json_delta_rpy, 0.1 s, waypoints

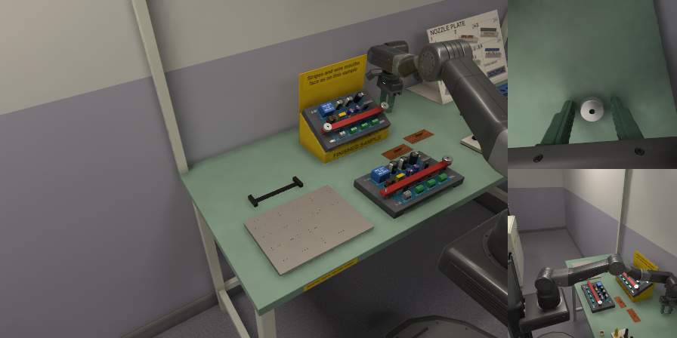R 770 -307 2, 0 0 -100, 96 -29 0, 44. Base. Camera -99 714 693, 72 -33 -61, -48 -88 -8

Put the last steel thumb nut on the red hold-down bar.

{"arm": {"position": {"x": 0.0, "y": 0.0, "z": -0.9}, "rotation": {"roll": 0.0, "pitch": -0.1, "yaw": 0.0}, "grip": 0.03}, "base": {"forward": 0.0, "left": 0.1, "turn_left": 0.0}}
